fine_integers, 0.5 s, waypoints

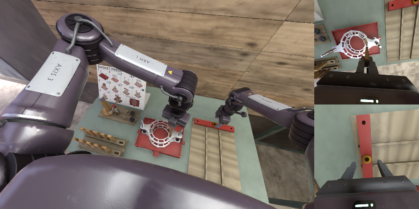R 576 -295 85, 0 0 -100, -100 -1 0, 66. L 382 3 268, 0 0 -100, -25 -97 0, 11. Base. Camera 127 17 790, 56 15 -82, 26 -97 0
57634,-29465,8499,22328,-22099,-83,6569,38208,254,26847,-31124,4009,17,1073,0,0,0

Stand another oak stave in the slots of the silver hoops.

57648,-29453,8494,22321,-22091,-67,6569,38266,215,19046,-31229,4020,111,0,3,1,-1
